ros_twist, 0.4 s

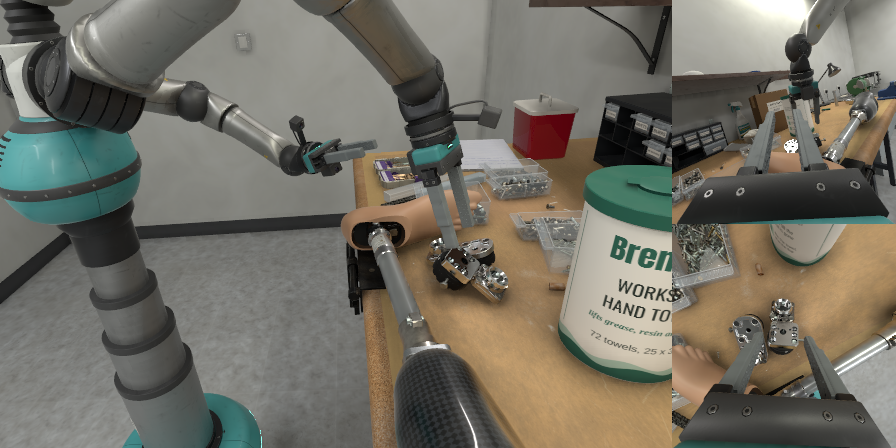R 360 -504 1005, 7 -30 -95, -98 -20 0, 61. L 407 -274 1079, 0 -96 28, -99 -5 -16, 26. Camera -141 -785 1311, 60 66 -46, 71 -70 -8

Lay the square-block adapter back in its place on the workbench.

right_twist: {linear: {x: 0.001, y: 0.009, z: 0.121}, angular: {x: 0.00, y: 0.00, z: 0.00}}
right_gripper: {position: 0.080}
left_twist: {linear: {x: 0.000, y: 0.000, z: 0.000}, angular: {x: 0.00, y: 0.00, z: 0.00}}
left_gripper: {position: 0.026}
